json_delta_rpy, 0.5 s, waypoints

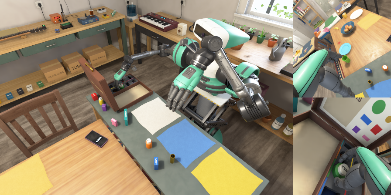R 432 -512 825, 0 0 -100, 100 -1 0, 43, tips 15 18 124, 24 74 125, 5 77 125, -10 43 56, -22 41 51. L 534 174 1244, 0 -1 -100, -100 0 0, 96, tips 15 12 123, 21 -106 124, 4 -106 125, -13 -107 122, -28 -104 102. Base. Camera 930 495 1717, -43 -59 -68, -78 62 -4

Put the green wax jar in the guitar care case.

{"right": {"position": {"x": -0.1, "y": -0.1, "z": -0.5}, "grip": 0.56, "thumb": {"thumb_x": 1.0, "thumb_y": -6.5, "thumb_z": 0.0}, "index": {"index_x": 0.0, "index_y": 4.4, "index_z": -0.1}, "middle": {"middle_x": 1.0, "middle_y": 2.2, "middle_z": 0.0}, "ring": {"ring_x": 0.2, "ring_y": -2.4, "ring_z": 8.6}, "little": {"little_x": 0.3, "little_y": -2.0, "little_z": 6.6}}, "left": {"position": {"x": 0.1, "y": 0.0, "z": 0.0}}, "base": {"forward": 0.0, "left": 0.1, "turn_left": 0.0}}
